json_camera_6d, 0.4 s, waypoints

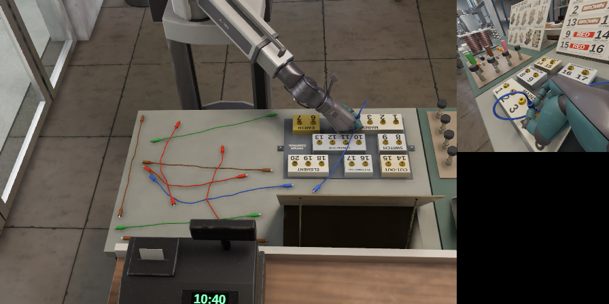R 439 -108 1939, 67 11 73, 44 74 -51, 0, tips 20 37 105, 19 57 102, 7 33 72, -8 29 66, -17 31 59. Base. Camera 1484, -9 -64 -76
{"arm": {"position": [0.439, -0.108, 1.939], "rotation": [0.599, -0.662, -0.452, 0.437, 0.742, -0.508], "gripper": 0.000, "thumb": [0.020, 0.037, 0.105], "index": [0.019, 0.057, 0.102], "middle": [0.007, 0.033, 0.072], "ring": [-0.008, 0.029, 0.066], "little": [-0.017, 0.031, 0.059]}, "base": [0.000, 0.000, 0.000]}

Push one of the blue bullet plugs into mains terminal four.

{"arm": {"position": [0.439, -0.107, 1.942], "rotation": [0.600, -0.661, -0.451, 0.439, 0.743, -0.505], "gripper": 0.009, "thumb": [0.017, 0.028, 0.104], "index": [0.017, 0.068, 0.105], "middle": [0.006, 0.035, 0.083], "ring": [-0.009, 0.031, 0.076], "little": [-0.017, 0.032, 0.067]}, "base": [0.000, 0.000, 0.000]}
